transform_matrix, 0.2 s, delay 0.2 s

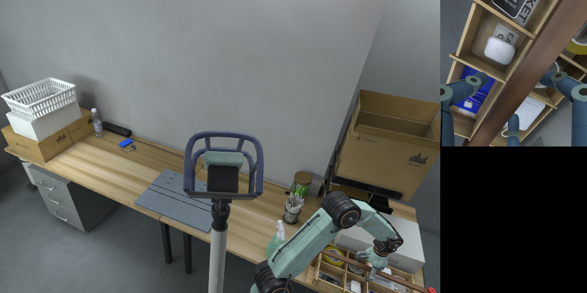R 145 -485 125, 0 -1 -100, 93 -36 0, 77, tips 0 -47 146, 40 23 147, -41 23 147. Base. Camera -594 204 1329, 80 2 -60, 6 -100 4
matrix: 0.364 0.931 -0.004 0.145 0.931 -0.364 -0.006 -0.485 -0.006 -0.001 -1.000 0.125; gripper: 0.077; thumb: 0.000 -0.047 0.146; index: 0.040 0.023 0.147; middle: -0.041 0.023 0.147
base: 0.000 0.000 0.000

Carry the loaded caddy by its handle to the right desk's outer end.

matrix: 0.364 0.931 0.004 0.143 0.931 -0.364 -0.002 -0.485 0.000 0.005 -1.000 0.149; thumb: 0.000 -0.046 0.146; index: 0.041 0.023 0.147
